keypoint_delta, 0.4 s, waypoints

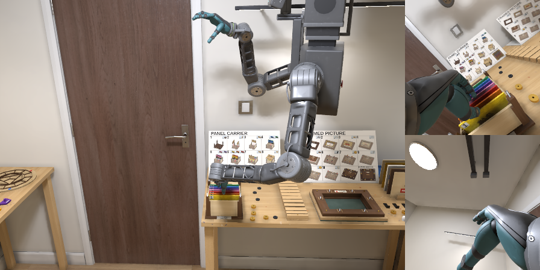R 0 113 1650, -77 34 -54, -47 -88 11, 96, tips 15 -12 123, 21 106 124, 4 106 125, -13 107 122. L 79 843 1521, 2 96 26, -13 26 -96, 23, tips 15 -27 124, 21 -66 126, 4 -66 125, -12 -66 121. Base. Camera 992, -1 35 94, 100 3 0

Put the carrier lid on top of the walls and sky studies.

R500500500t500500500 L505473609505497435503520438t500501500i500500500m500499500r500500500 B500500500
